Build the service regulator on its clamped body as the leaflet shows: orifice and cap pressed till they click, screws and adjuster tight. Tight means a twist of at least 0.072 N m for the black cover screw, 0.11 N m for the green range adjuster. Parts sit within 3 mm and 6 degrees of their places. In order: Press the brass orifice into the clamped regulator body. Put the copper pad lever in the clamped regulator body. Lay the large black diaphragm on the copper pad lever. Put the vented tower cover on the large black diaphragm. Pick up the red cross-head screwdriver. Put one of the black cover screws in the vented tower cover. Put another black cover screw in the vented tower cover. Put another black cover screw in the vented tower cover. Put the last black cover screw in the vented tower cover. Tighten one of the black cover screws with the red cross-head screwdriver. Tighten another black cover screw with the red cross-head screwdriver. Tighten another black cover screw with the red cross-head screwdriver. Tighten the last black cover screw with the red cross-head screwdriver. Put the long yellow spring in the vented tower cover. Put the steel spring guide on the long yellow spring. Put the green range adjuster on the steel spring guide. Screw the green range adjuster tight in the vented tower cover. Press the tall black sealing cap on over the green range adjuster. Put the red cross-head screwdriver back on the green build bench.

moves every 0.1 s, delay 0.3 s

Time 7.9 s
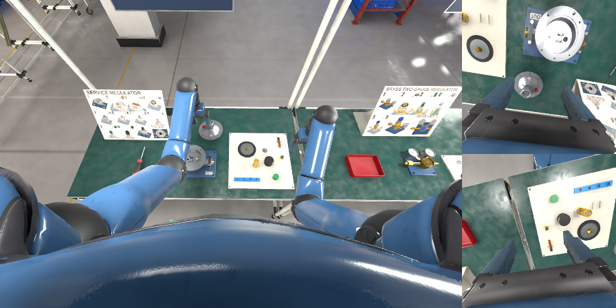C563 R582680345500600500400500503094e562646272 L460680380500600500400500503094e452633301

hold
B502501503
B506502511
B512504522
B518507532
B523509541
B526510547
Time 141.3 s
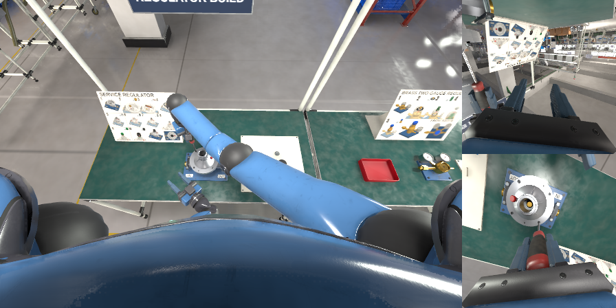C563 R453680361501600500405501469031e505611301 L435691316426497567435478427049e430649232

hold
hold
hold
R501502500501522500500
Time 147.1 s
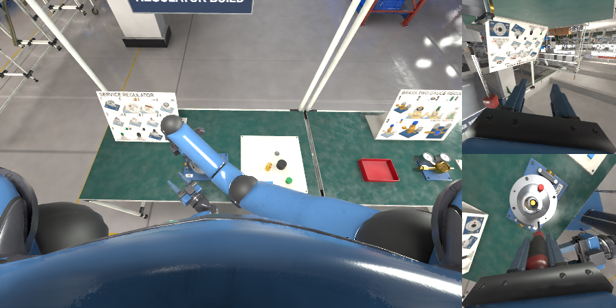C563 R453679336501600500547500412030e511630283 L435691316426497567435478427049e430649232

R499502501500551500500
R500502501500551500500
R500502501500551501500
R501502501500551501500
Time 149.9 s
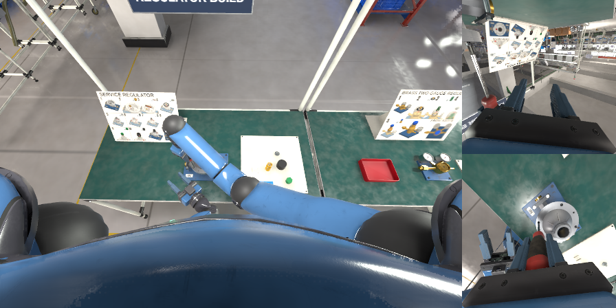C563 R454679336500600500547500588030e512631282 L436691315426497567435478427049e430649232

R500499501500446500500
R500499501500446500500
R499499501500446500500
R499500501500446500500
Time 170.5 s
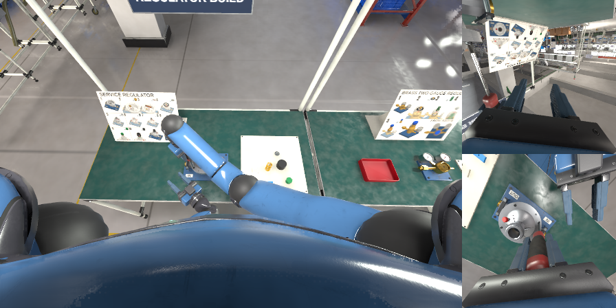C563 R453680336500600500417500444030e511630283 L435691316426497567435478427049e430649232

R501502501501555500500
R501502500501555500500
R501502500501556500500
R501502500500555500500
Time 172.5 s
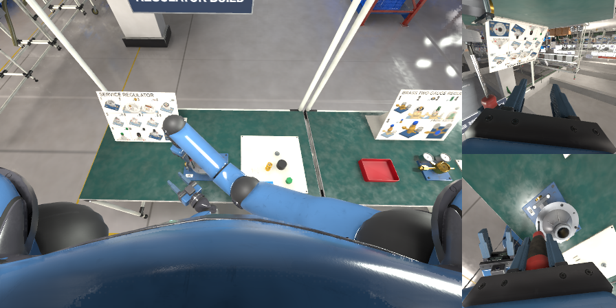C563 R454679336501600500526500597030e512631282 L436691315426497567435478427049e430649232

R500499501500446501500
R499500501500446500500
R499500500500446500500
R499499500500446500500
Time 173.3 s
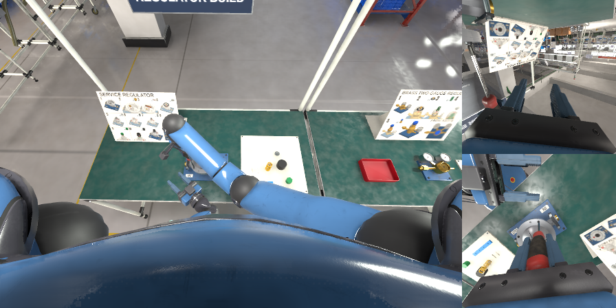C563 R453679337500600500404500528030e512631283 L436691315426497567435478427049e430649232

R499500499500446500500
R499499499500446500500
R500499499500445500500
R500500499500446500500
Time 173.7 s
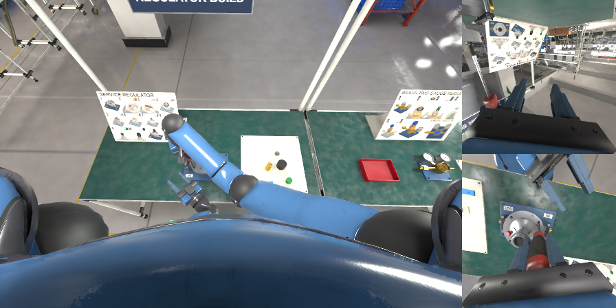C563 R453679336500600500415499448030e511630283 L435691315426497567435478427049e430649232

R500500499500446500500
R500500498501446500500
R501499498501446500500
R501499499500446500500
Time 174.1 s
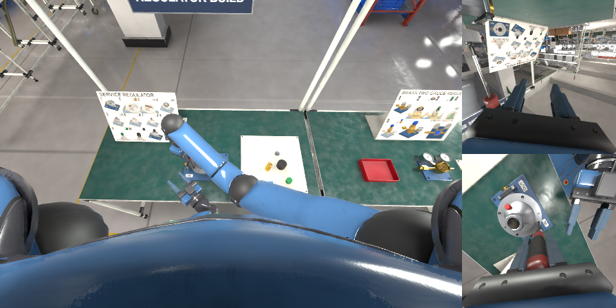C563 R453679336500600499492499400030e511630283 L436691315426497567435478427049e430649232

R501499499500446500500
R501500499500445500500
R501500500500446500500
R501500500500450500500
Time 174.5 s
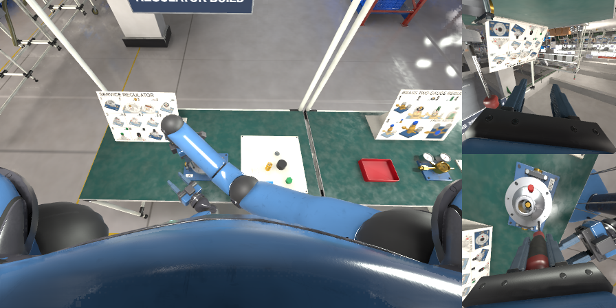C563 R453679335500600500560500420030e512631282 L436691315426497567435478427049e430649232

R500502500500469500500
R500505500500493500500
R500504500500519500500
R500503499500540500500
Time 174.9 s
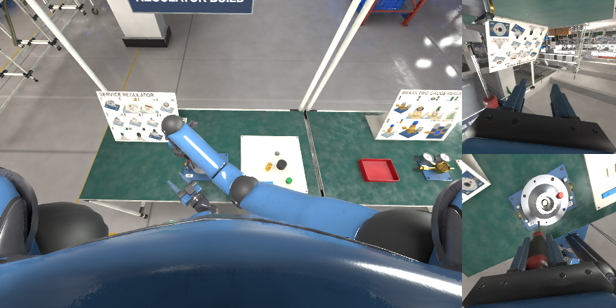C563 R453680335500600500597500476030e512631282 L436691315426497567435478427049e430649232

R499503500500549500500
R499502500500550500500
R499502501500550500500
R499502501500550501500
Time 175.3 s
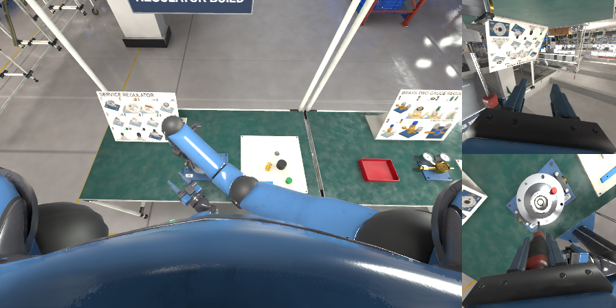C563 R453680336500600500574500433030e511631282 L435691316426497567435478427049e430649232

R500502501500550501500
R500502501500550501500
R500502501500551500500
R499502501500551500500
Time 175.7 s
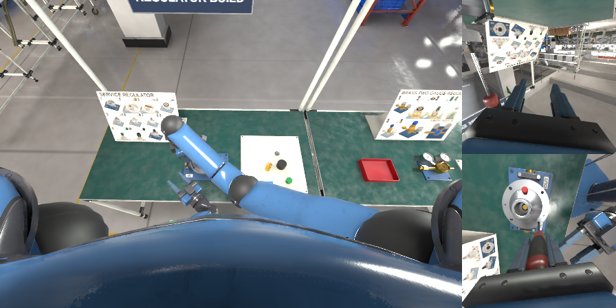C563 R453680336500600500508500400030e511630283 L435691316426497567435478427049e430649232

R500502501500550501500
R500502501500550501500
R500502501500550501500
R500502501500551501500
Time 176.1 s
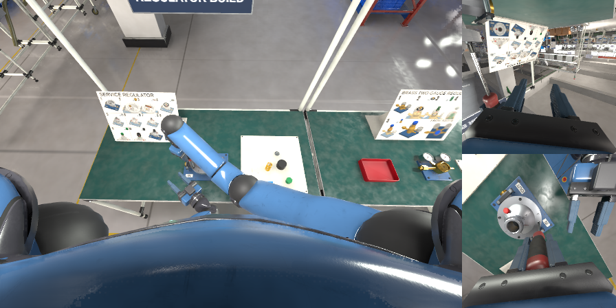C563 R453680336500600500437500422030e511630283 L435691316426497567435478427049e430649232

R501502501501551501500
R501502501501548500500
R500502501500531500500
hold
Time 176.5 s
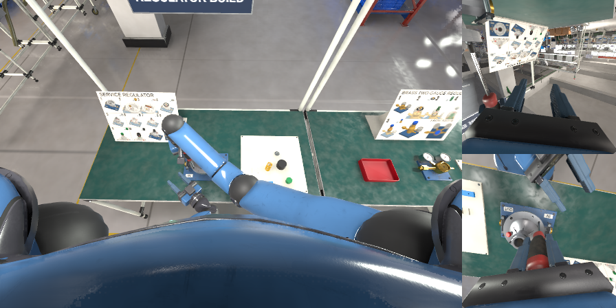C563 R453680337500600500400500495030e511630283 L435691316426497567435478427049e430649232

hold
hold
R500502501501499501500
R500500501501495501500
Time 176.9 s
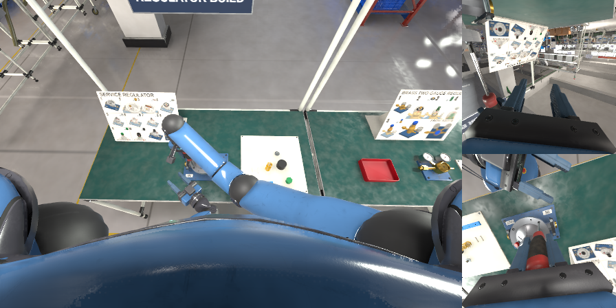C563 R453680337500600499401500511030e511630283 L435691316426497567435478427049e430649232

R500497501
R500493501501495501500
R501492499501477501500
R503495496500456500500
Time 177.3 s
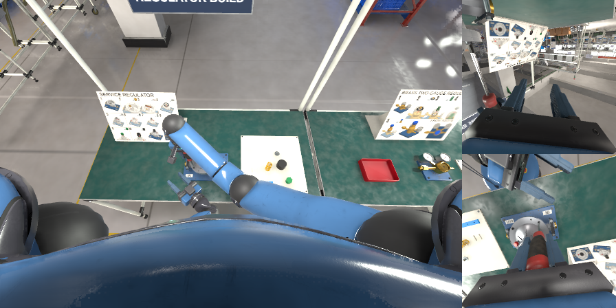C563 R453680337500600499400500507030e512630283 L435691316426497567435478427049e430649232

R507498494500448499500
R510499492500447500500
R514500491500447500500
R517500492500446500500
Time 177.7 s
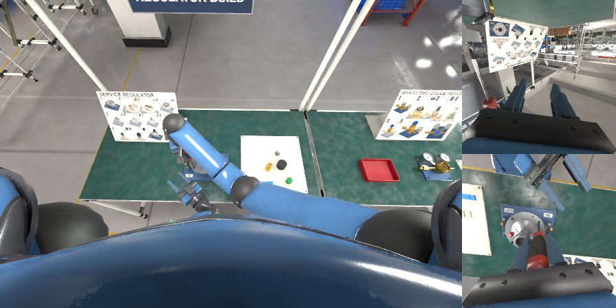C563 R455678335499600500417499445030e513632282 L436691315426497567435478427049e430649232

R519500493500446500500
R520500496500447500500
R521500499500447499500
R521500502500446499500
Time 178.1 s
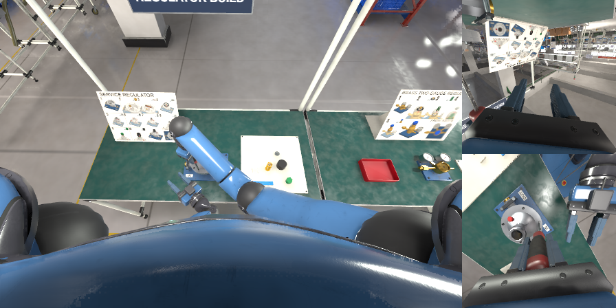C563 R463678331499600499484499401030e518637278 L435691315426497567435478427049e430649232

R519499504500446500500
R516499505500447500500
R512500504500447500500
R508500504500446500500
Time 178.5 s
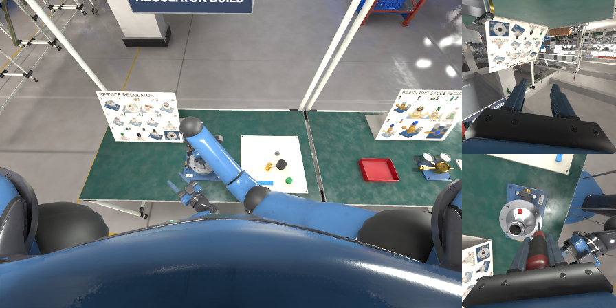C563 R471678332500600499553499415030e523639276 L435691315426497567435478427049e430649232

R505500502500446500500
R502499500501450500500
R501499500501470500500
R500500500500490500500
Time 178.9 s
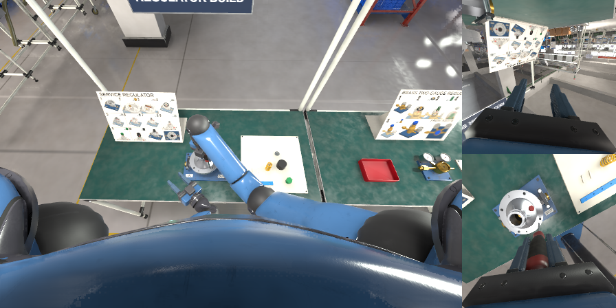C563 R475678334501600499598499481030e525640276 L435691315426497567435478427049e430649232

hold
hold
R500499500500500500500
hold
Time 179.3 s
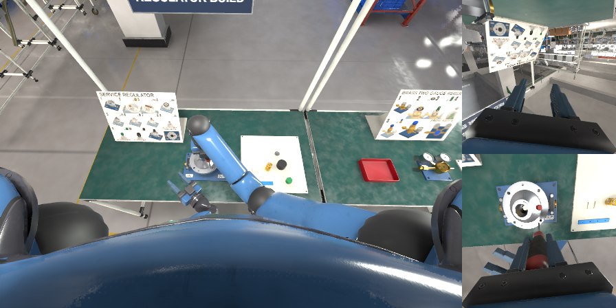C563 R475678334501600500600499508030e525640276 L435691315426497567435478427049e430649232

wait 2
R504501501
R508503502500500501500
R506505502
R502506501500503500500
R500506500501521500500
